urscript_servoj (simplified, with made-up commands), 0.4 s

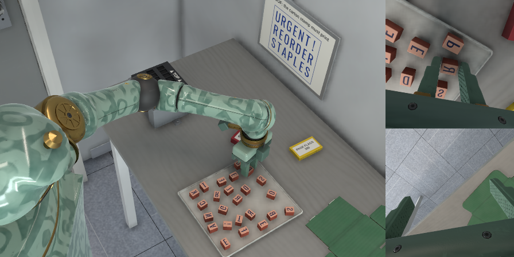R joints 122 48 -101 107 -110 112 -159, 467 -228 262, 0 0 -100, 0 100 0, 110. L joints 51 54 -42 86 100 -112 14, 508 410 25, 1 -1 -100, 66 75 0, 27. Torso joints 291. Base. Camera 365 -373 1066, -1 66 -75, 100 2 0
right: servoj([2.1301, 0.8451, -1.7565, 1.8741, -1.9263, 1.9585, -2.7725])
right: rq_move(0)
left: servoj([0.8819, 0.9425, -0.7393, 1.4925, 1.7522, -1.9558, 0.2514])
left: rq_move(193)
set_torso([0.291])
set_base([0.000, 0.000, 0.0000])

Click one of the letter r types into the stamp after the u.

left: servoj([0.8944, 0.9488, -0.7423, 1.5005, 1.7707, -1.9731, 0.2654])
left: rq_move(255)
